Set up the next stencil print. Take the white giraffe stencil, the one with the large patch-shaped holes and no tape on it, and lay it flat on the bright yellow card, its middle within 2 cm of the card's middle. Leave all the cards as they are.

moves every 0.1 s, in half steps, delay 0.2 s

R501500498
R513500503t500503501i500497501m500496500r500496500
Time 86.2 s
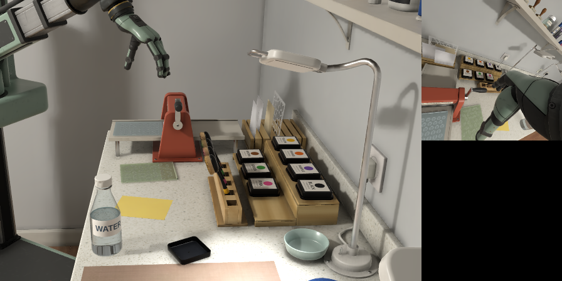C522 R465581581500600500588500453096t515488623i521606624m504606625r487607622e419541600

R532500511499498502500t500507501i500493501m500493500r500493500
R557502521495492503500t500510501i500490501m500490500r500490500
R580504532488484505500t500511500i500490500m500490500r500490500
R593506538482478509500t500510500i500490500m500489500r500490500
R598510542478472511500t500510500i500490500m500489500r500490500
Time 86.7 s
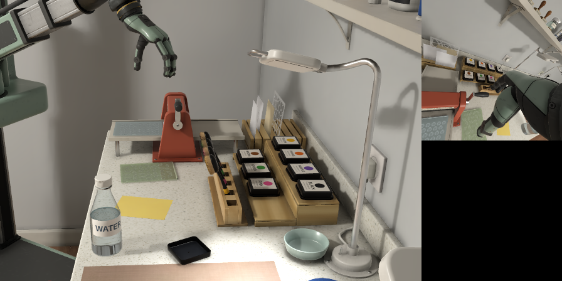C522 R472582583499600498590500456085t515497624i521596626m504597625r488598622e423541601

R596514540475468511500t500511500i500490500m500489500r500489500
R592514539474466512500t500511500i500490500m500489500r500489500
R588514538474466512500t500511500i500489500m500489500r500489500
R586514537474466512500t500510500i500489500m500489500r500489500
R589516537474464512500t500509500i500489500m500489500r500489500
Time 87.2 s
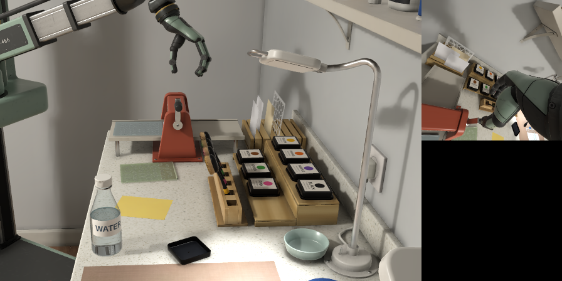C522 R493584591492597479597503477052t515513624i521580626m504580625r488580622e445542610

R593520541474464512500t500509500i500494500m500495500r500495500
R599522540475468511500t500503500i500494500m500495500r500495500
R604522544478472511500t500503500m500497500r500496500
R601520541484478507500t500501500i500498500m500499500r500497500
R592518537491486505500t501511498i500494498m500497499
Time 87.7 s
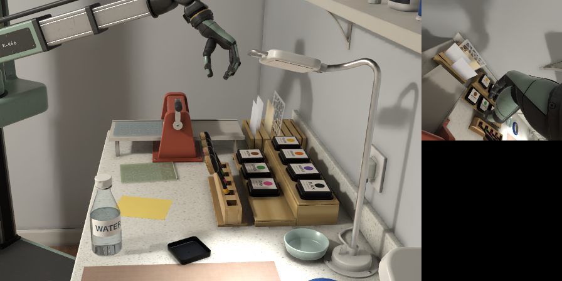C522 R514589600491590457599511502027t515525624i521567626m504568625r488568622e465545620

R575514528t500501500i500500499m500499500
R560510521t500503500i500499500m500499500
R540506515t499497501i500503501
hold
R504500501
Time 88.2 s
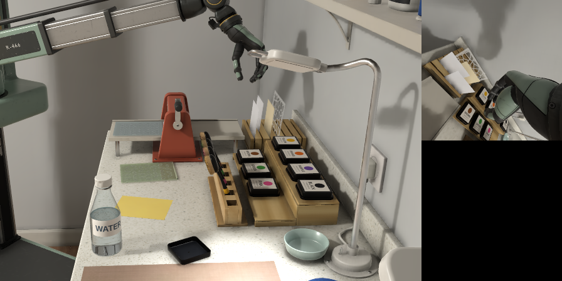C522 R533592607492587451598514510020t515530624i521564625m504565625r488566622e485548628

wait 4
R500498497
R498496496
hold
hold
hold
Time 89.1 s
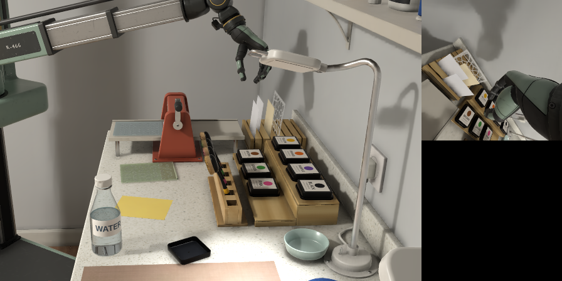C522 R534592607492587451599514510022t515528625i521565625m504565625r488566622e487548628

R512504510
R528508523
R545514540498498499500
R553518549
R559520554
R563524552
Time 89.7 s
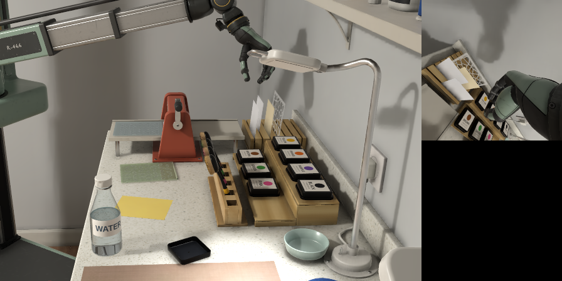C522 R538594611492587451599514510022t515528625i521565625m504565625r488566622e491549631

R563528549
R560534544
R547540534
R535546521
R518546510
